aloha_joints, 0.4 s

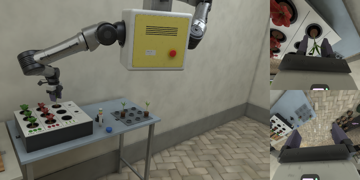R joints 131 37 -112 83 121 -98 41, 545 -248 704, 0 0 -100, 0 -100 0, 94. L joints 2 68 -28 97 66 -64 67, 377 496 163, 6 -7 -100, 77 -64 9, 40. Torso joints 561. Base. Camera -1007 407 706, 90 -29 -33, -29 -96 7
[0.036, 1.183, -0.493, 1.695, 1.152, -1.125, 1.174, 0.43, 2.280, 0.654, -1.959, 1.447, 2.103, -1.714, 0.721, 1.00, 0.561, 0.000, 0.000, 0.000]

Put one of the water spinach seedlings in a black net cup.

[0.042, 1.147, -0.506, 1.651, 1.132, -1.111, 1.151, 0.75, 2.280, 0.654, -1.959, 1.447, 2.103, -1.714, 0.721, 1.00, 0.561, 0.000, 0.000, 0.000]
